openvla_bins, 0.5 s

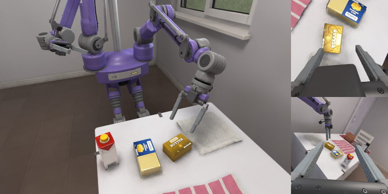R -297 -196 727, 83 34 -44, -52 17 -84, 80. L 139 98 635, -34 88 32, -73 -47 50, 80. Camera 549, -4 -83 -56

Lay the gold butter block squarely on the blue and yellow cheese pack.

128 128 128 128 128 128 255 121 170 128 115 174 131 255
